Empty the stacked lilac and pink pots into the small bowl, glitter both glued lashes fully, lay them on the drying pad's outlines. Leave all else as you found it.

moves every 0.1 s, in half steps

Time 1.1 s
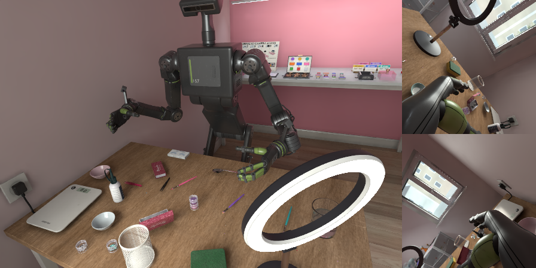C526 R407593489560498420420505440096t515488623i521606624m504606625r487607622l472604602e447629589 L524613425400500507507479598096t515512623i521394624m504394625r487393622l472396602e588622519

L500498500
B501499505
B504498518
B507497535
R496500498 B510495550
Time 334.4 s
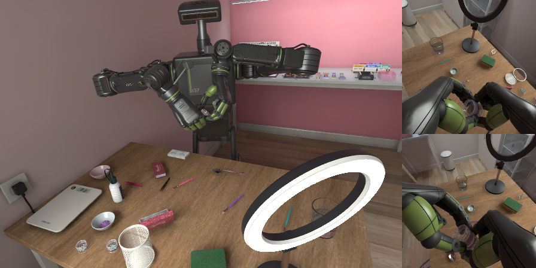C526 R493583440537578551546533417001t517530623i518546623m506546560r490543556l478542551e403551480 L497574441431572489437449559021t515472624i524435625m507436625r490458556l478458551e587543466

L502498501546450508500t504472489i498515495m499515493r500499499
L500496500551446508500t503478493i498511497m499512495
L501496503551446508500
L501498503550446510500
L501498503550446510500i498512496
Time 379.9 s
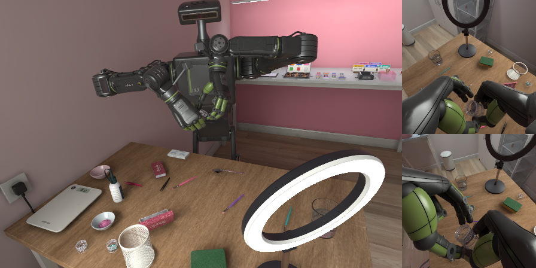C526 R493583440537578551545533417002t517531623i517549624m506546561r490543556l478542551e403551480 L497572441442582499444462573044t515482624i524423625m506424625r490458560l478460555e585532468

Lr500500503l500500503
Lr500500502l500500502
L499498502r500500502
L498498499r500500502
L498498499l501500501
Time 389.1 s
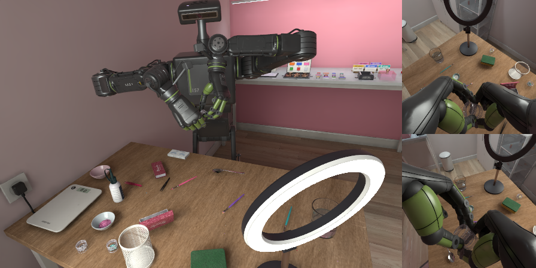C526 R493583440538578550544532416006t519527624i517550624m506546560r490543556l478542551e402551481 L496572440442582500442459571019t507470623i525440624m507432626r490457555l478458550e584530469

Rt498489500i497520500m500499502r500499502l500499501 Lt500470488i497513495m499520491
Rt496479500i497532500m500498508r500498506l501498505 Lt508472490i497510496m498522490
Rt495478500i498525501m500498510r500499505l500498504 Lt512481495i498504498m498519492
Rt497489500i500512501m500499506r500499503l501499506 Lt514482496i498503499m498518493
Rt499503500m500500506r500500502 Lt513480495
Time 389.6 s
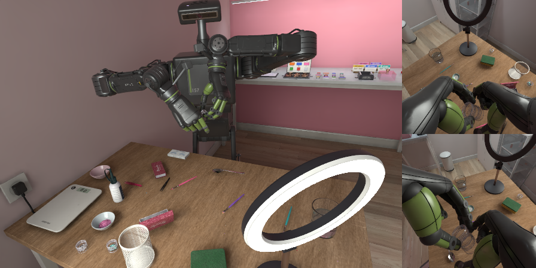C526 R493583440537578550545532417041t515505624i515579625m506543569r490541561l478539556e402551481 L496572440442582500442460571021t508472623i524439624m508433626r490457555l478458550e584530469

Rt500509501m500500503r500500502l501500504 Li498507498m498516494
Rm500500503r500500502l500500502
Rm500500504r500500502
R499496502m500500504r500500502
R498494499m500501504r500500502 Lt505477493m500514494
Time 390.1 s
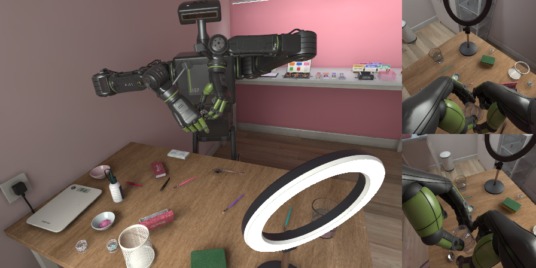C526 R493583440537578550545532417032t515514625i515579625m506543575r490541564l478539559e402551481 L496572440442582500442460571021t512473624i523438625m506434626r490457555l478458550e584530469

R498490499
R496490498
R495488496m500500499r500499501
R494486493m500499498
R492484493
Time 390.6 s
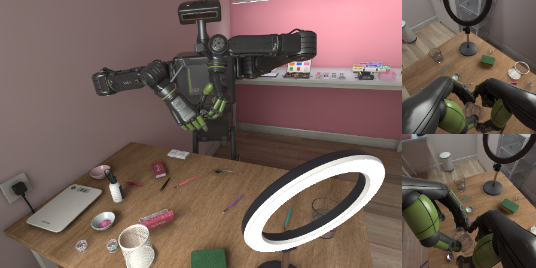C526 R491580438537578550545532417032t515514625i515579625m506544575r490540566l478539559e403550480 L496572440442582500442460571021t514473624i523438625m507434625r490457555l478458550e584530469

R487482488
R481480484m500500499
R474480479500502500500
R467486476502506501500
R464494472505510504500
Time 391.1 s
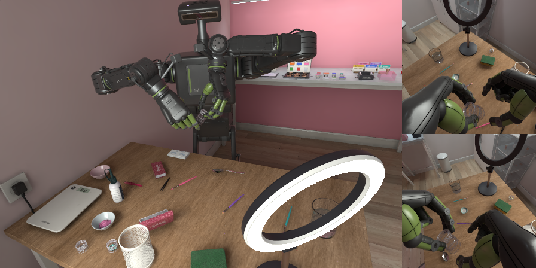C526 R484576432539577550542534416032t515514625i515579625m506544574r490540566l478539559e402549481 L496572440442582500442460571021t514473624i523438625m507434625r490457555l478458550e584530469

R466502471507518505500
R473510472509524506500
R475516472510528508500
R476518473511530509500 Lt504477492i498509496
R474520474511532509500e502490501
